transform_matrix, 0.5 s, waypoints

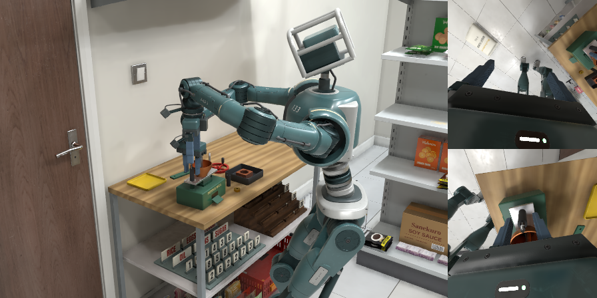R 509 -80 153, 0 0 -100, 91 -41 0, 42. L 442 238 354, 0 0 -100, 0 -100 0, 110. Base. Camera 184 1636 904, 11 -93 -35, -99 -11 0
right matrix: 0.409 0.912 0.001 0.509 0.912 -0.409 0.000 -0.080 0.001 0.001 -1.000 0.153; gripper: 0.042
left matrix: 1.000 -0.001 0.000 0.442 -0.001 -1.000 0.001 0.238 0.000 -0.001 -1.000 0.354; gripper: 0.110
base: 0.000 0.000 0.000

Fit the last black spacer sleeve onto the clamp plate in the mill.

right matrix: 0.449 0.894 0.003 0.507 0.894 -0.449 0.001 -0.084 0.002 0.002 -1.000 0.214
